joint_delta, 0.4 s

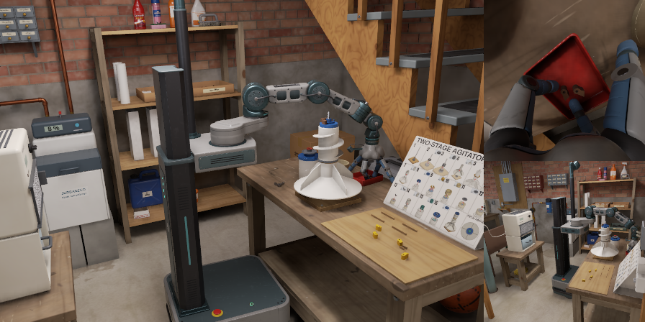R joints -23 40 81 46 -2 51 -35, 717 -76 21, 4 1 -100, 94 33 4, 33, tips 0 -27 157, 116 0 145, 0 26 157, -114 0 147. Torso joints 595. Base. Camera -402 -1599 712, 29 90 -31, 95 -32 -5

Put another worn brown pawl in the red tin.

R420603395577497528480501t500500500i507500494m500501501r490500492 T499 B500500500
